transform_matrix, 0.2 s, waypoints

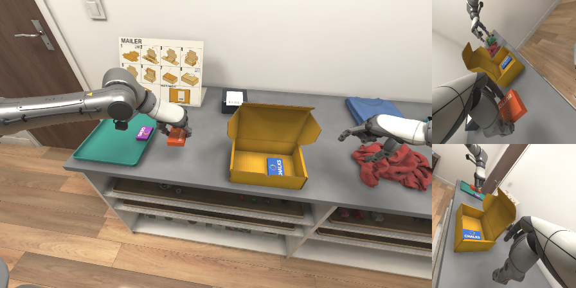R 564 -322 182, 23 20 -95, 58 76 29, 46, tips 12 8 134, 16 93 136, 7 47 80, -11 43 72. L 592 209 137, 31 3 -95, -9 100 1, 33, tips 13 -15 134, 16 -81 135, 7 -48 68, -11 -46 60. Base. Head 9 46. Camera 134 11 588, 69 10 -72, 15 -99 0
right matrix: -0.783 0.579 0.227 0.564 0.619 0.761 0.196 -0.322 -0.059 0.294 -0.954 0.182; gripper: 0.046; thumb: 0.012 0.008 0.134; index: 0.016 0.093 0.136; middle: 0.007 0.047 0.080; ring: -0.011 0.043 0.072
left matrix: -0.946 -0.093 0.312 0.592 -0.086 0.996 0.035 0.209 -0.314 0.006 -0.950 0.137; gripper: 0.033; thumb: 0.013 -0.015 0.134; index: 0.016 -0.081 0.135; middle: 0.007 -0.048 0.068; ring: -0.011 -0.046 0.060
base: 0.000 0.000 0.000
head: 0.149 0.800

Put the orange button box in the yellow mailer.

right matrix: -0.783 0.578 0.229 0.564 0.619 0.761 0.197 -0.322 -0.060 0.295 -0.953 0.182; thumb: 0.011 0.008 0.134; index: 0.016 0.094 0.136; middle: 0.006 0.047 0.081
left matrix: -0.947 -0.066 0.313 0.567 -0.064 0.998 0.019 0.160 -0.313 -0.002 -0.950 0.137; gripper: 0.018; thumb: 0.014 -0.037 0.130; index: 0.019 -0.059 0.130; ring: -0.011 -0.046 0.061
